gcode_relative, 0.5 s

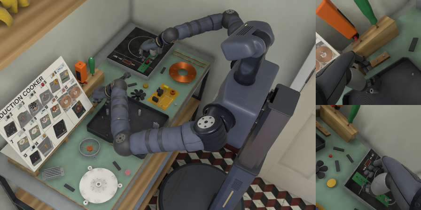R 567 -233 962, 0 0 -100, 99 13 0, 24, tips 15 27 125, 23 67 125, 7 67 126, -10 40 66, -22 39 59. L 633 82 892, 0 0 -100, -100 1 0, 20, tips 15 -31 124, 23 -66 126, 6 -66 125, -10 -40 66, -22 -39 59. Base. Camera -16 934 2253, 24 -57 -79, -87 -48 8

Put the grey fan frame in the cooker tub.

T1 G91 G1 X0.0 Y0.0 Z0.0 A0.0 B0.0 C0.0 S24.0
T2 G91 G1 X-2.8 Y1.4 Z9.6 A0.0 B0.0 C0.5 S23.9
T2 M100 (thumb) -0.7 2.7 0.7
